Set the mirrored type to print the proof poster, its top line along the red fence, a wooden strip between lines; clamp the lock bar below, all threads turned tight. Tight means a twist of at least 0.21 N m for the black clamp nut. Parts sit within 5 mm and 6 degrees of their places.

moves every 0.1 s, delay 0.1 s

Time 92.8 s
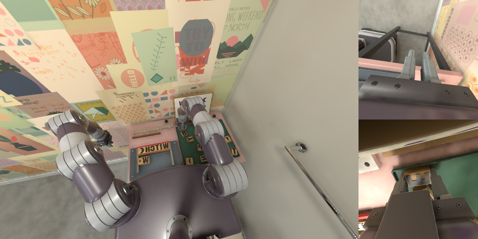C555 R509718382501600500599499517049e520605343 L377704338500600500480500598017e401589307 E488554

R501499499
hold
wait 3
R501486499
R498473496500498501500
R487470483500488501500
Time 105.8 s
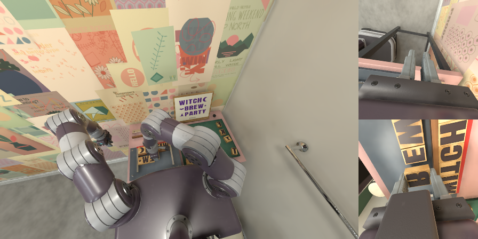C555 R463706319500600500480499598049e484584304 L377703339500600500480500598017e401587307 E488554

hold
hold
R503505499
R504512499
R503517499
R501518499
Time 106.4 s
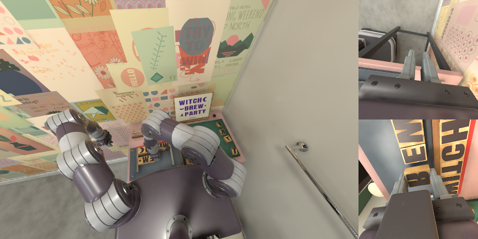C555 R463708319500600500480500598049e483586305 L377703339500600500480500598017e401587307 E488554

R498515498
R496509498
R497503498
hold
hold
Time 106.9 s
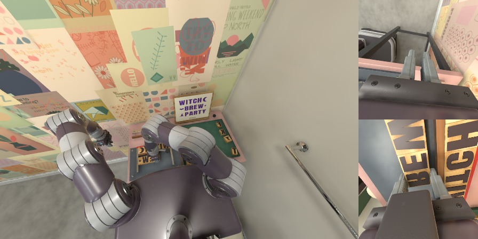C555 R462715318500600501480499598049e482592305 L377703339500600500480500598017e401587307 E488554

hold
R501499499500500500510
R501499499500500500506
hold
hold
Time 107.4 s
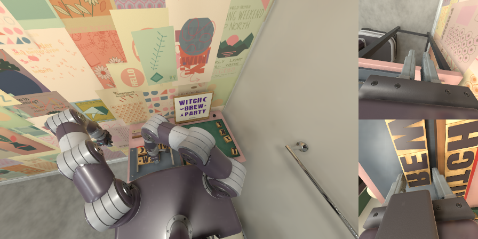C555 R462715318500600500480500598055e482592305 L377703339500600500480500598017e401587307 E488554

R501497500
R501487500
R504476502500499500500
R517476516500497500500
R532484531500494500503
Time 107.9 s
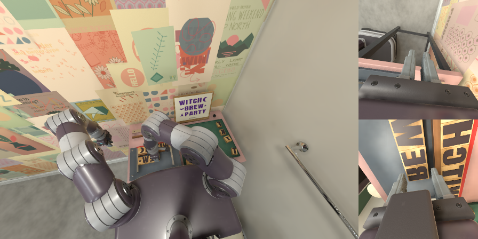C555 R463708319500600501479499598055e483587305 L377703339501600500480500598017e402587307 E488554

R542492541500493500500
R545497545500493500500
R546499546500492500500
R546500546501492499500
R547500546501492499500
